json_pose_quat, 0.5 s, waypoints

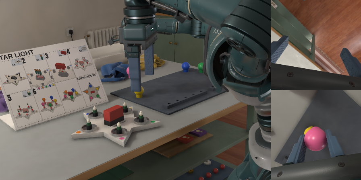R 517 -435 122, -1 3 -100, 25 -97 -3, 40. L 268 318 329, 0 0 -100, 0 100 0, 110. Base. Camera 71 1070 562, 26 -91 -32, -96 -26 -5
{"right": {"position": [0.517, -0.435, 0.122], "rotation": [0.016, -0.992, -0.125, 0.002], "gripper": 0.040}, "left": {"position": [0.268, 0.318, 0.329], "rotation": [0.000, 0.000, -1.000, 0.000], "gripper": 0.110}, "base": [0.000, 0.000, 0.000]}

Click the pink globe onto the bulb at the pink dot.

{"right": {"position": [0.485, -0.237, 0.123], "rotation": [0.052, -0.991, -0.124, 0.004], "gripper": 0.030}}
